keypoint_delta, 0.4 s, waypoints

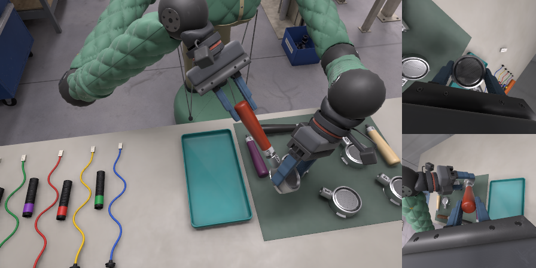R 77 404 338, 54 70 -47, -83 36 -42, 29. L 179 519 248, -42 84 -35, -73 -54 -41, 69. Camera 1506, -1 82 57, 100 2 0

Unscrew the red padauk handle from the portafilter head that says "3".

R499499501470521495534475501 L500498500507507505493496496
